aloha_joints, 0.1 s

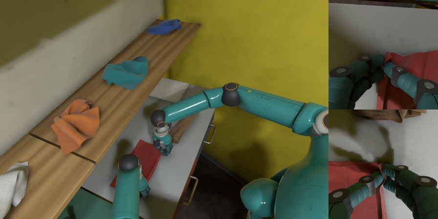R joints 82 37 -78 66 86 -77 -140, 558 -136 838, 0 1 -100, -100 -10 0, 0, tips 0 -9 146, 12 6 148, -12 7 148. L joints 85 32 -82 68 -93 76 59, 541 83 838, 1 0 -100, 99 10 1, 0, tips 0 9 146, 12 -6 148, -12 -6 148. Torso joints 482. Base. Camera 235 281 1659, 40 -58 -71, -86 -51 -7
[1.492, 0.562, -1.424, 1.186, -1.631, 1.329, 1.034, 0.00, 0.000, 0.009, 0.146, 0.012, -0.006, 0.148, -0.012, -0.006, 0.148, 1.437, 0.646, -1.359, 1.154, 1.503, -1.346, -2.438, 0.00, 0.000, -0.009, 0.146, 0.012, 0.006, 0.148, -0.012, 0.007, 0.148, 0.482, 0.000, 0.000, 0.000]

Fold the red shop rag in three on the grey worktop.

[1.492, 0.560, -1.424, 1.182, -1.632, 1.328, 1.033, 0.00, 0.000, -0.001, 0.143, 0.012, 0.003, 0.144, -0.012, 0.003, 0.144, 1.436, 0.645, -1.359, 1.147, 1.502, -1.341, -2.443, 0.00, 0.000, 0.002, 0.142, 0.012, -0.001, 0.144, -0.012, -0.001, 0.144, 0.481, 0.000, 0.000, 0.000]
